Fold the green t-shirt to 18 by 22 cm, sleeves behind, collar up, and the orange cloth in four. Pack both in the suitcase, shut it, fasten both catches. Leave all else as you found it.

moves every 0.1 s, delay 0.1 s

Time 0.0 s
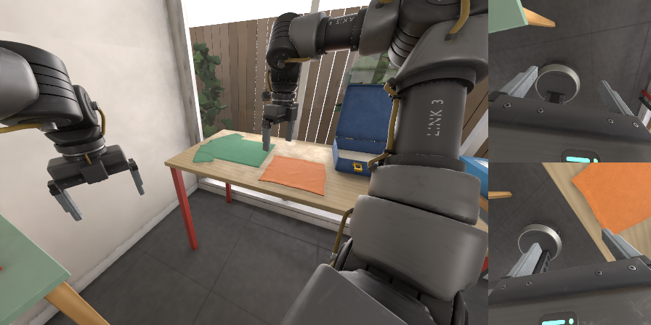C529 R531553375500600500572500569110e573483327 L426568322500600500573500569110e434491250 E457529

hold
E510507
E534523
E568546
E600568
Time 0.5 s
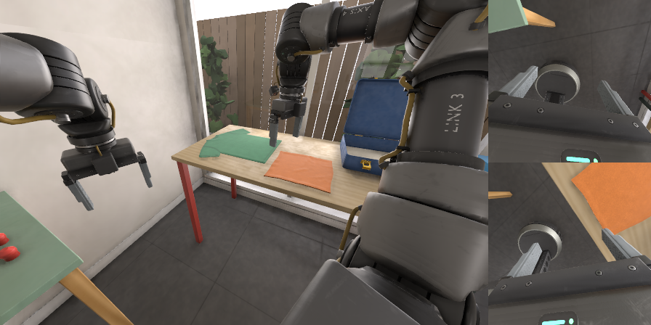C531 R541552374500600500577500564110e580482322 L433567327500600500577500563110e436490255 E461532

E620581
E623583
E607572
E575551
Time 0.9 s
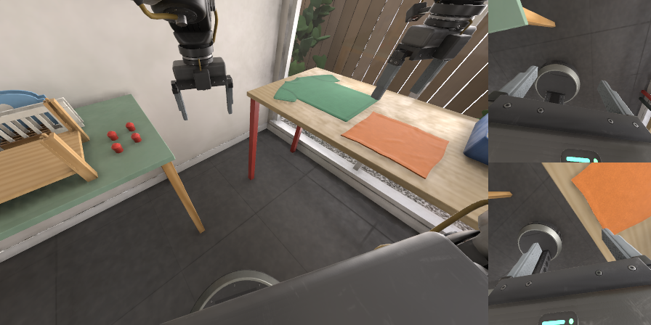C550 R603545344500600500598500522110e615475281 L486560352500600500598500521110e456483287 E489550

hold
hold
hold
hold
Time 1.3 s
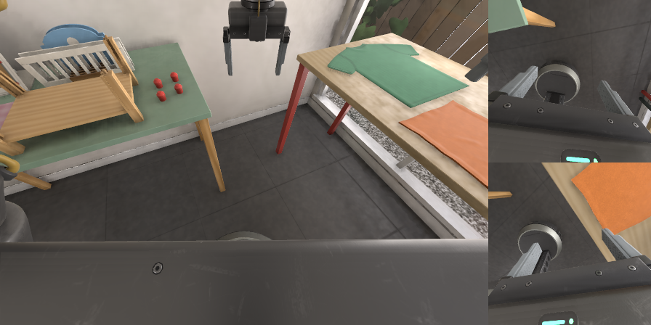C558 R624543325500600500600500502110e622473260 L510558356500600500600500501110e468481297 E500558

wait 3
R500499500 L500499500
R500496500e500496500 L500496500e500496500
R500491500e500492500 L500492500e500491500
R500487500e501487500 L500487500e500486500
R499483499e501483500 L499483499e500483500
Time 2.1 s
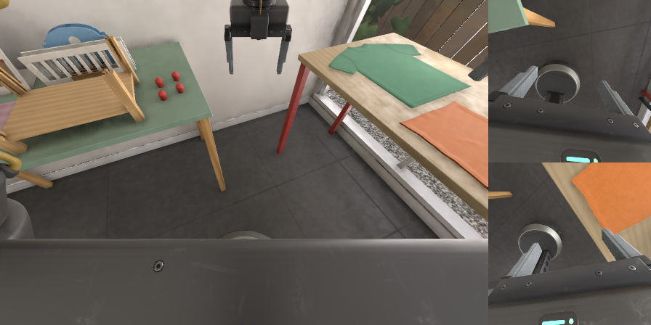C558 R624543324500600500600500502110e622472260 L510558356500600500600500501110e468481297 E500558

R499479500e500479500 L499479499e500479500
R500475500e499476500 L500475500e500477500
R500471500e497473500 L500471500e501475499
R500471499e497473500 L500471500e501475498
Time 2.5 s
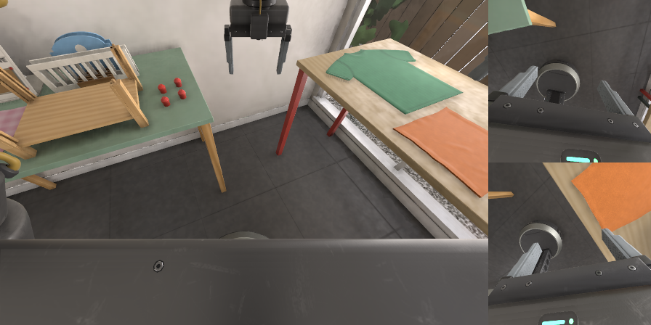C558 R624542324500600500600500502110e622472260 L510558356500600500600500501110e468480297 E500558

R500472500e497474500 L500472500e500475498
R500475500e499476500 L500475500e500476500
R500476500e500476500 L500476500e500476500
R500476500e501476500 L500476500e500476500
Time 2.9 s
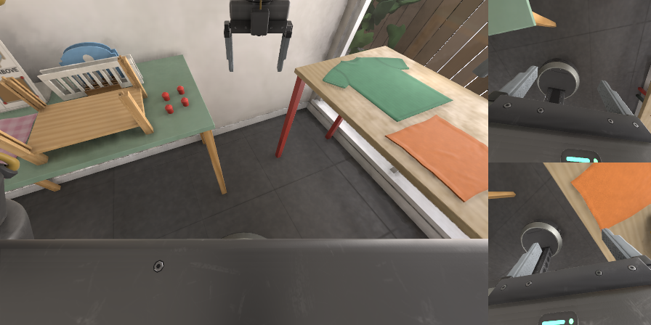C558 R624541324500600500600500502110e621472260 L510556356500600500600500501110e468480297 E500558

R499476500e500477500 L500476500e500476500
R499477500e501477500 L500476500e500477500
R499478500e501478500 L499478500e500477501
R500477500e500477500 L499477500e500476500
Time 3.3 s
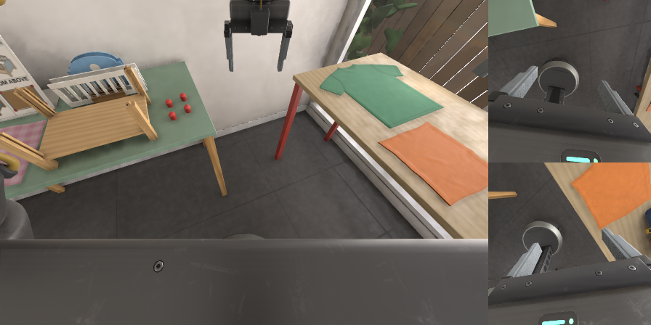C558 R624541324500600500600500502110e621472260 L510556356500600500600500501110e468480297 E500558

R500477500e500477500 L500477500e500477500
R500477500e500477500 L500477500e500477500
R500476499e500476500 L500476500e500477500
R500476500e500476500 L500477500e500476500
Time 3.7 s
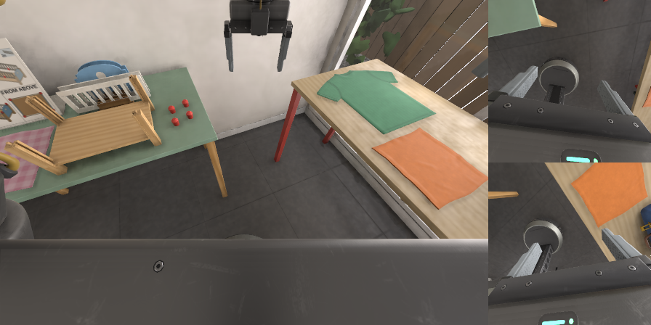C558 R624541324500600500600500502110e621472260 L510556356500600500600500501110e468480297 E500558

R500475500e500476500 L500475500e500476500
R500476500e500476500 L499477499e500476500
R500478499e501477500 L499477500e499477501
R499477500e500477500 L500477500e500477500
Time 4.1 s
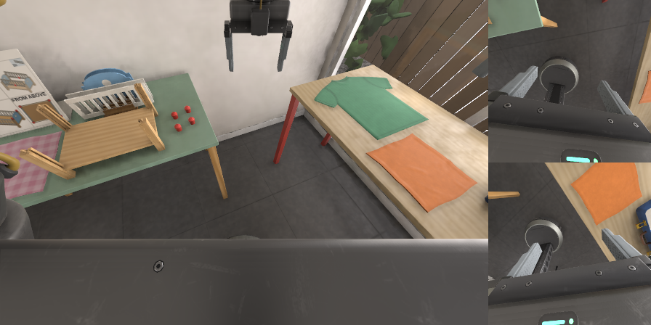C558 R624541324500600500600500502110e621472260 L510556356500600500600500501110e468480297 E500558

R499477500e501477500 L500477500e500477500
R500477500e500477500 L500477500e500477500
R500477499e500476500 L500477500e500476500
R500475500e499476500 L500475500e500476500
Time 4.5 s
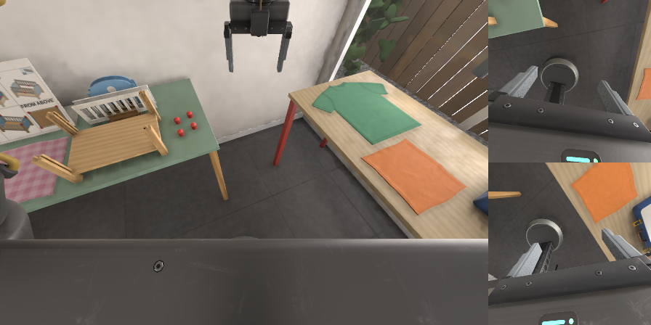C558 R624541324500600500600500502110e621472260 L510556356500600500600500501110e468480297 E500558

R500475500e500476500 L500476499e500476500
R500476500e500477500 L499476500e500476500
R499477500e501477500 L499477500e500477500
R499477500e500477500 L500476500e500477500
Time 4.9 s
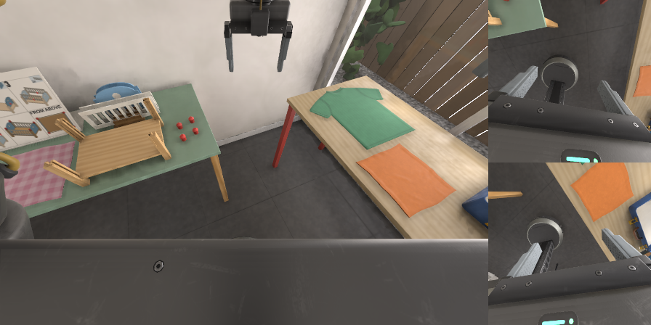C558 R624541324500600500600500502110e621472260 L510556356500600500600500501110e468480297 E500558

R500478500e500477500 L500477500e500477500
R500477500e500477500 L500477500e500477500
R500478500e501477500 L500479500e500477501
R500481500e504479500 L500482499e499478502
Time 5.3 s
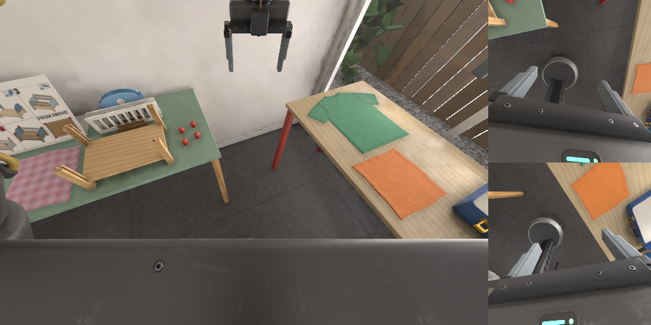C558 R624541324500600500600500502110e621472260 L510556356500600500600500501110e468480297 E500558

R500486499e504483500 L500486499e499481502
R500490500e503489500 L500490500e499487501
L500495500
hold
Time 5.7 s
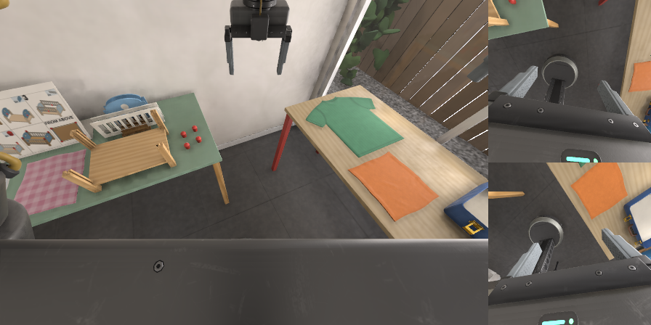C558 R624543324500600500600500502110e622473260 L510558356500600500600500501110e468481297 E500558

L499499500
hold
hold
hold
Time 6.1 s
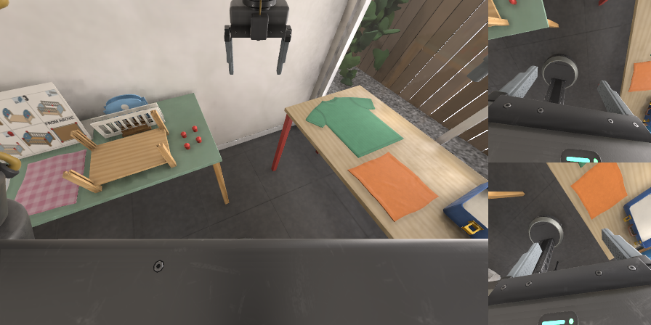C558 R624543324500600500600500502110e622473260 L510558356500600500600500501110e468480297 E500558

B500500498
B500500489
B500500473
R501499498 L502499499 B500500455
B500500442
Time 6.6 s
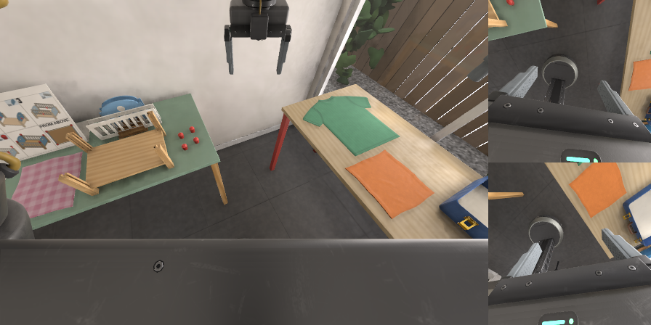C558 R624543324500600500600500502110e623473260 L510558356500600500600500501110e469480297 E500558

R504500497 L504499498 B500500433
B500500429
R500499499 B500500430
B500500436
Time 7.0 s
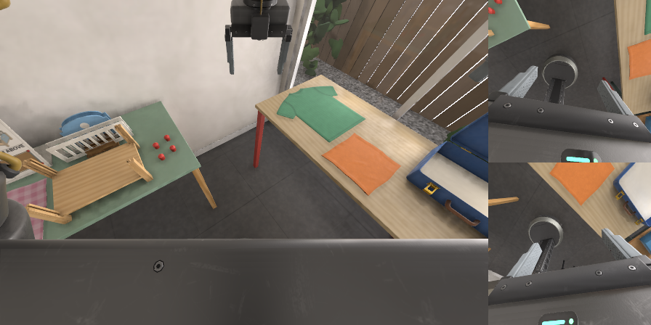C558 R624543324500600500600500502110e622473260 L511558356500600500600500501110e468481297 E500558

B500500446
B500500462
R498500501 B500500478
L498500501 B502500493
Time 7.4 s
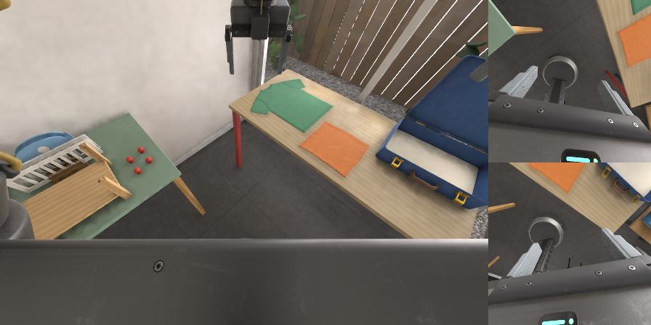C558 R624543324499600500600501502110e622473260 L511558356500600500600500501110e468481297 E500558

R497500502 L496500501 B507500500
R497499502 B515500501
B523500501
B531500501
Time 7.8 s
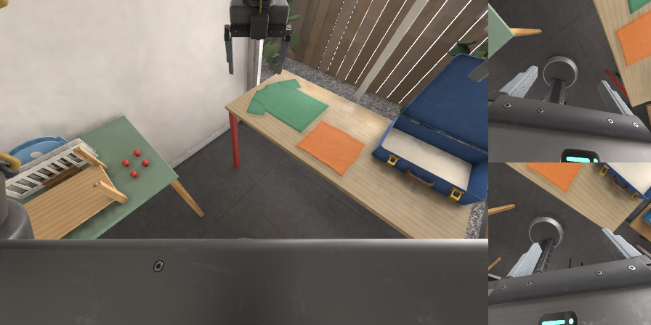C558 R624542324500600501600500502110e622473261 L510558356500600500600500501110e468480298 E500558

B539500500
B546500500
B552500500
R499500502 B558500500
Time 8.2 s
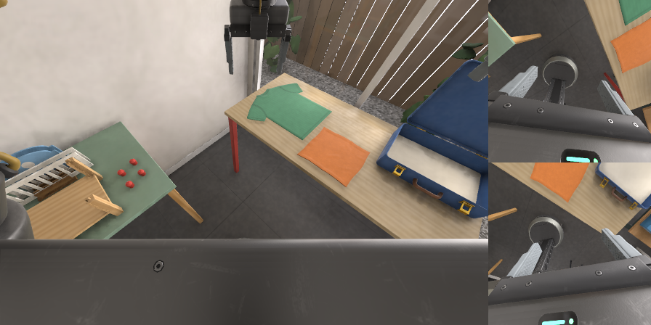C558 R624543324500600500600500502110e622473260 L510558356500600500600500501110e468480297 E500558

B562500500
B567500500
B570500500
B573500500
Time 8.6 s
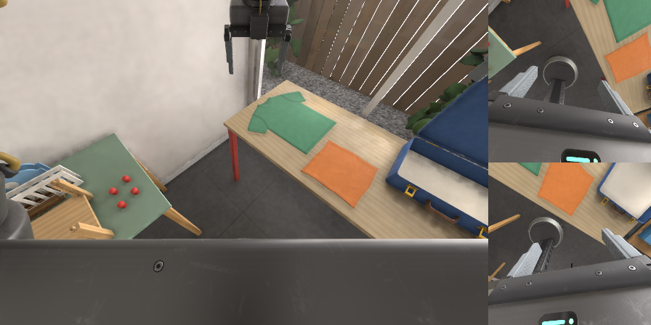C558 R624542324500600500600500502110e622473260 L510558356500600500600500501110e468480297 E500558

B575500500
B575500500
B574500500
B573500500
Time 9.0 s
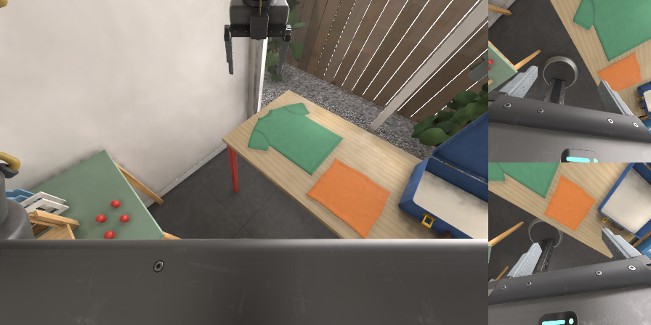C558 R624543324500600500600500502110e622472260 L510558356500600500600500501110e468480297 E500558

B571500500
B568500500
B564500500
L500500499 B559500500
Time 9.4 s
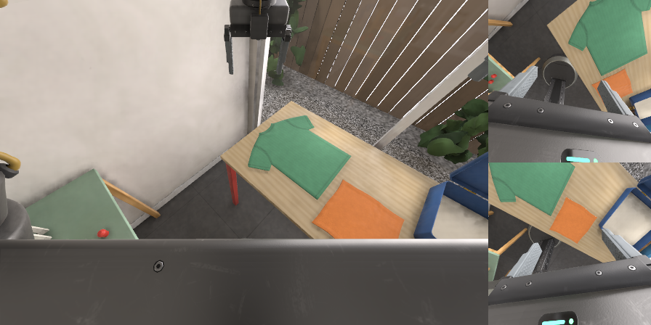C558 R624543324500600500600500502110e622472260 L510558356500600500600500501110e468480297 E500558

B554500500
B548500500
B542500500
B534500500
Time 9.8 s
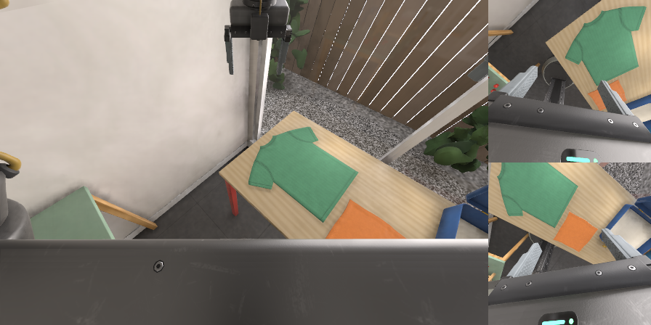C558 R624543324500600500600500502110e622472259 L510558355500600500600500501110e468480297 E500558

B527500500
B519500500
B511500500
B504500498
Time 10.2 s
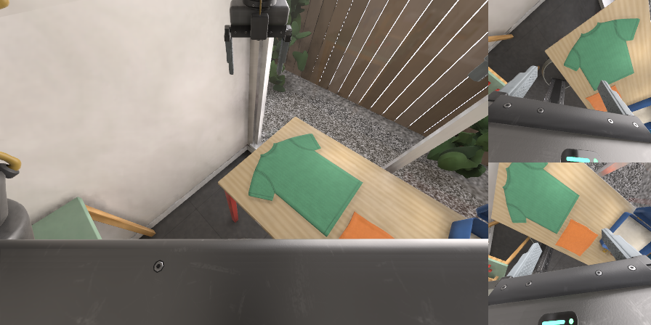C558 R624543324500600500600500502110e622472259 L510558355500600500600500501110e468480296 E500558

B500500491
B499500480
R501500498 L501499499 B499500468
B500500457
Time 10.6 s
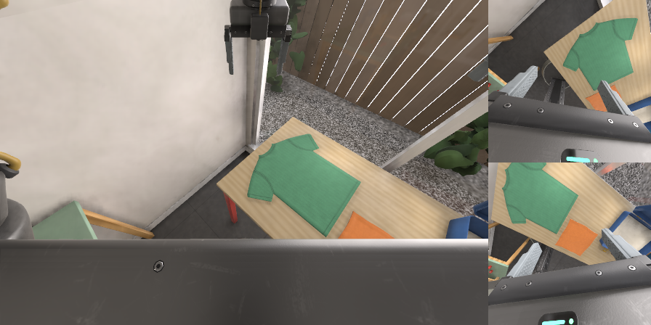C558 R624542324500600500600500502110e623472260 L510558356500600500600500501110e468480297 E500558

L502500500 B500500447
R502500499 L502500500 B500500439
B500500431
L501499498 B500500426
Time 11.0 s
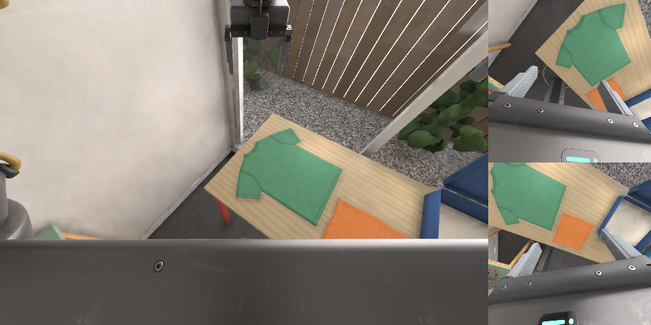C558 R624543324500600500600500502110e622472259 L511558355500600500600500501110e468480297 E500558

B500500422
R500500499 B500500419
B500500416
B500500419
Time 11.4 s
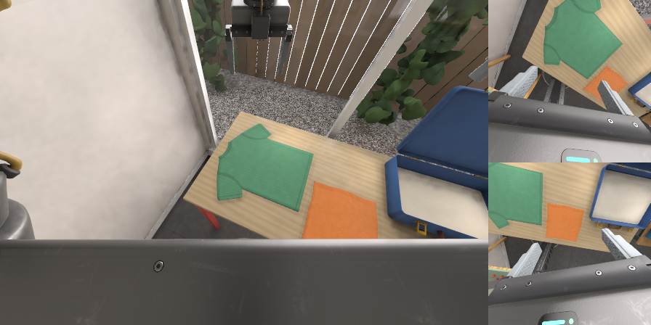C558 R624543324500600500600500502110e622473259 L511558356500600500600500501110e468481297 E500558

B500500421
B500500424
B500500430
B500500436
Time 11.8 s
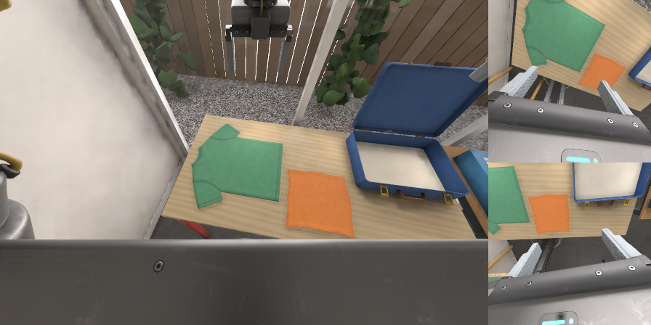C558 R624543324499600500600501502110e622473259 L511558356500600500600500501110e468481297 E500558

B500500446
L498500500 B500500455
R498499501 B500500464
R498499501 B500500476
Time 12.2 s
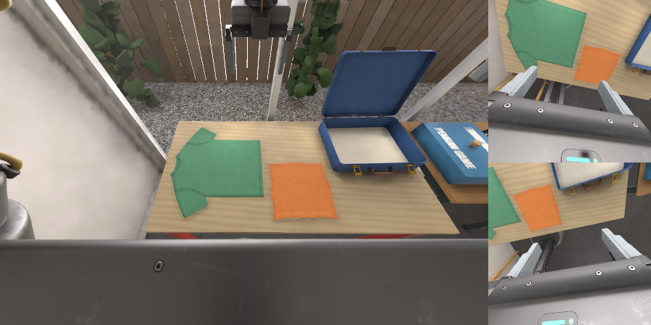C558 R624543324499600500600501502110e622473259 L511558356500600500600500501110e468481297 E500558

L498500500 B500500487
R497500502 L497500501
hold
hold
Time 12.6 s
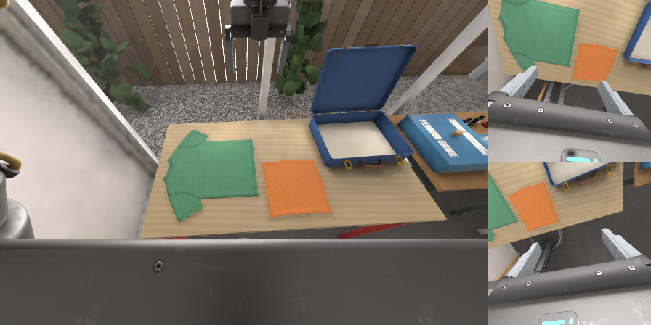C558 R624543324499600500600501502110e622473260 L510558356500600500600500501110e468480297 E500558

hold
hold
hold
R500498500 L500498500
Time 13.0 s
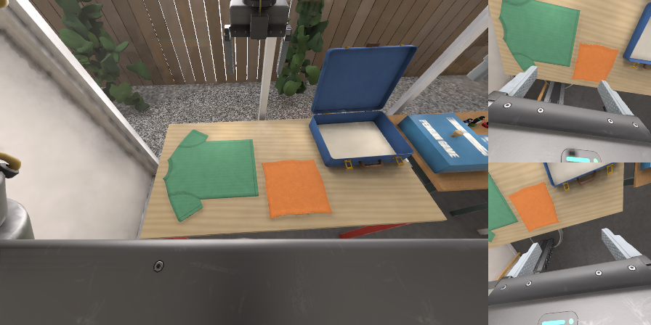C558 R624543324500600500600500502110e622473260 L510558356500600500600500501110e468480297 E500558

R499493500e500493500 L499493500e500493500
R499485500e500485500 L499485500e500485500
R500477500e500478500 L499477500e500478500
R500472499e497475500 L500472499e501475499
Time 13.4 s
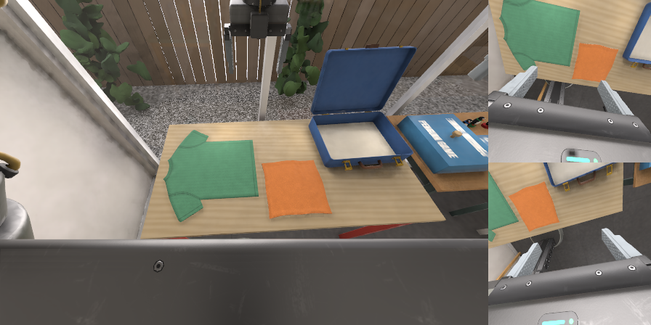C558 R624542324500600500600500502110e622472260 L510558356500600500600500501110e468480297 E500558

R500471499e497474500 L500471499e501475498
R500474500e498475500 L500474500e501476499
R499476500e499477500 L500476500e500477500
R499478500e500477500 L500478501e500477500
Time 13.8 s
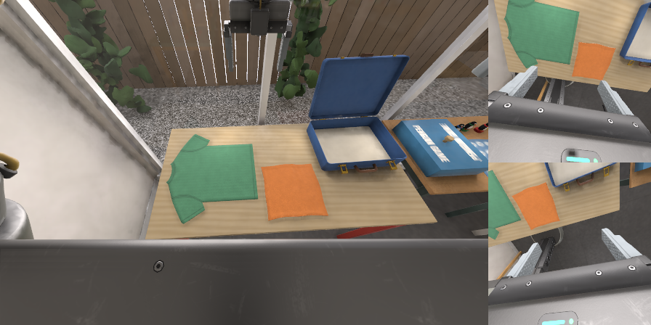C558 R624541324500600500600500502110e621472260 L510556356500600500600500501110e468480297 E500558

R500478500e501478500 L500478500e500477500
R500477500e500477500 L499477500e500477500
R500477500e500477500 L500476499e500477500
R499477499e501477500 L500477500e500477500
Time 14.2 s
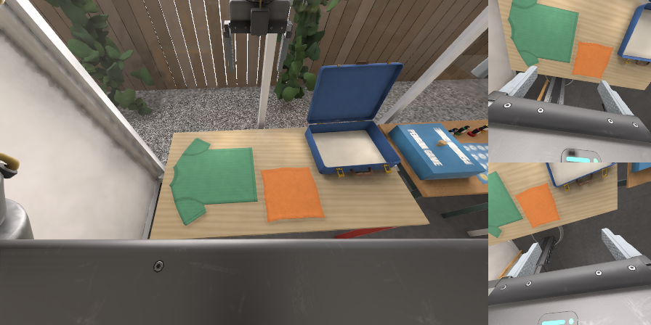C558 R624541324500600500600500502110e621472260 L510556356500600500600500501110e468480296 E500558

R500477499e501477500 L500477500e500476500
R500478500e501477500 L499478500e500477501
R500482500e503479500 L499482500e499478502
R500488500e504485500 L500488500e499484503
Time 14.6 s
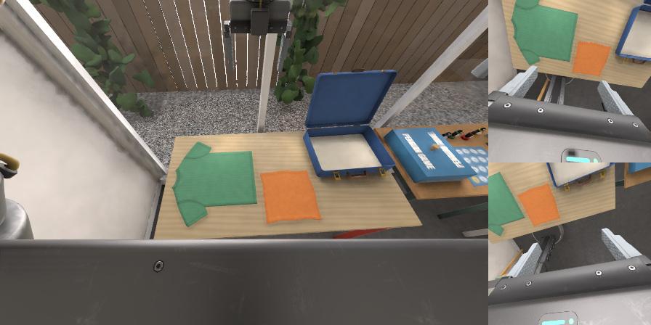C558 R624541324500600500600500502110e621472260 L510556356500600500600500501110e468480296 E500558

hold
R500499500
hold
hold
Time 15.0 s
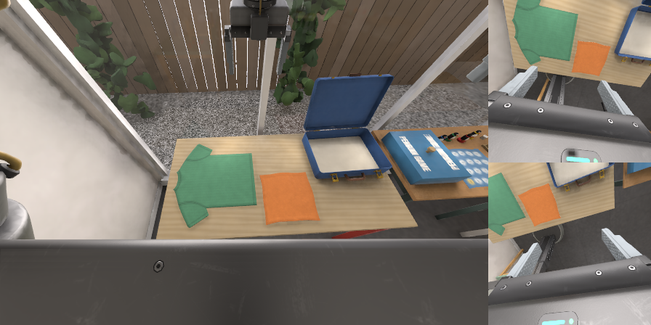C558 R624543324500600500600500502110e622473260 L510558356500600500600500501110e468481297 E500558

hold
hold
B507500500
B520500501
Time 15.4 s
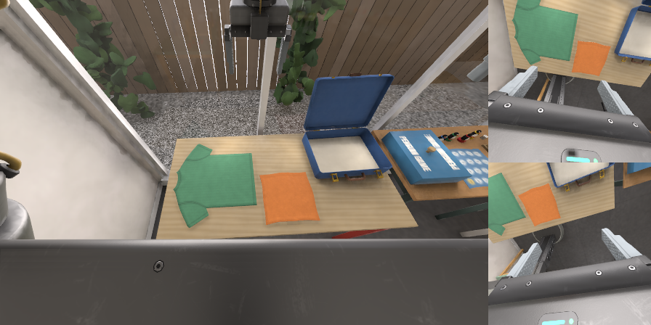C558 R624543324500600500600500502110e622473260 L510558356500600500600500501110e468481297 E500558

B535500502
B547500504
B555500505
R499502508 B560500505
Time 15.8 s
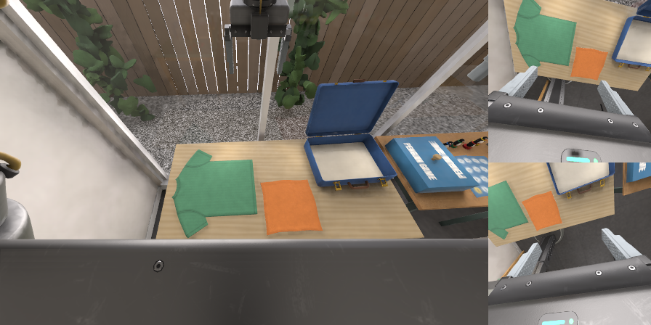C557 R624542325500600501600500502110e622473258 L510557356500600501600500501110e468481296 E500558

B559500505
B553500505
B544500504
B531500503
